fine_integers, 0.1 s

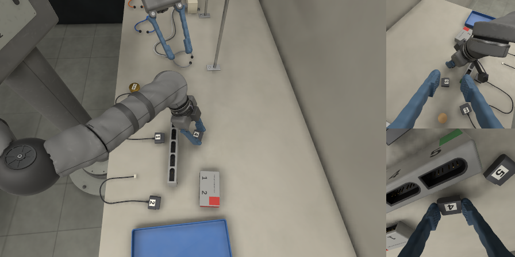R 637 -22 834, 38 0 -93, 2 100 1, 39. L 528 111 1065, 50 -51 -70, -76 -65 -7, 38. Camera 679 -343 1499, -9 45 -89, 96 27 4
63665,-2161,83387,267,27561,67,3876,52785,11050,106510,24182,-11531,10571,3833

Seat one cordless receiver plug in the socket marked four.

63189,-1879,85600,1819,27848,896,2891,52776,11047,106499,24385,-10660,10252,3833
